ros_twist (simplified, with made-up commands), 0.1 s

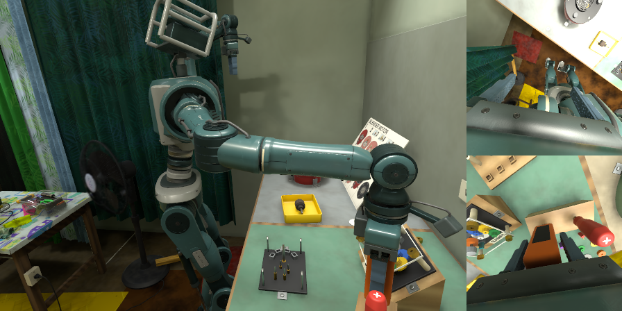R 367 -676 166, -1 0 -100, -63 -78 0, 61. L 247 252 523, 0 0 -100, 0 -100 0, 110. Base. Camera 83 -1049 541, 10 95 -30, 99 -13 -8

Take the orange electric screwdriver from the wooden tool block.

right_twist: {linear: {x: 0.000, y: 0.000, z: 0.000}, angular: {x: 0.00, y: 0.00, z: 0.00}}
right_gripper: {position: 0.061}
left_twist: {linear: {x: 0.000, y: 0.000, z: 0.000}, angular: {x: 0.00, y: 0.00, z: 0.00}}
left_gripper: {position: 0.110}
cmd_vel: {linear: {x: 0.000, y: 0.000}, angular: {z: 0.00}}
